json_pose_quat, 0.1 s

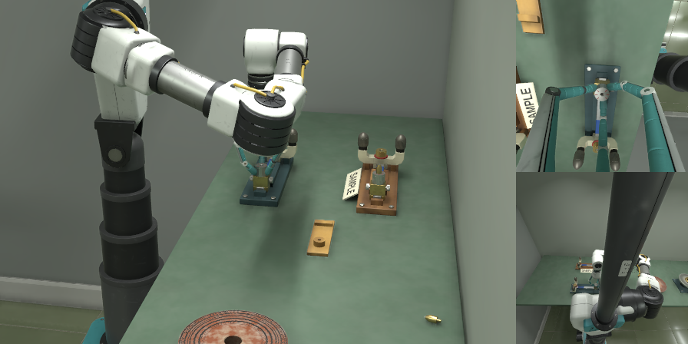R 333 -21 74, 0 0 -100, -84 54 0, 21, tips 0 -17 199, 16 7 198, -13 10 198. Base. Camera 449 -1691 795, -7 91 -40, 100 7 -1
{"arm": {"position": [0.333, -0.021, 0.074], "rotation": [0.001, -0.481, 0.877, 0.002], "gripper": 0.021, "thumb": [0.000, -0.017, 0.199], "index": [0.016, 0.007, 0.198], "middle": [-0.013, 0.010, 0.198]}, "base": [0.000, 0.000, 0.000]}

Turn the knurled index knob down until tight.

{"arm": {"rotation": [0.001, -0.410, 0.912, 0.002], "gripper": 0.006, "thumb": [0.001, 0.001, 0.193], "index": [-0.014, 0.003, 0.188], "middle": [0.002, -0.015, 0.188]}}
